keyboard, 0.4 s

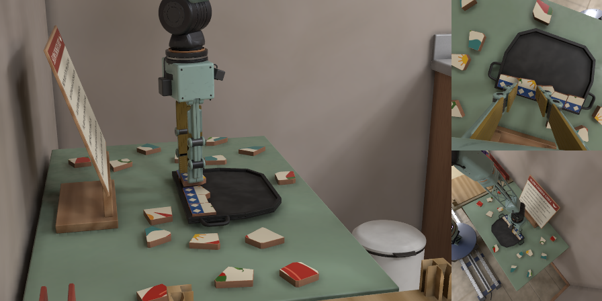R -84 480 1395, 0 100 0, 37 0 -93, 53. Base. Camera 539, 0 30 95, 100 1 0

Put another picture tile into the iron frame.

> f8 w1 x4
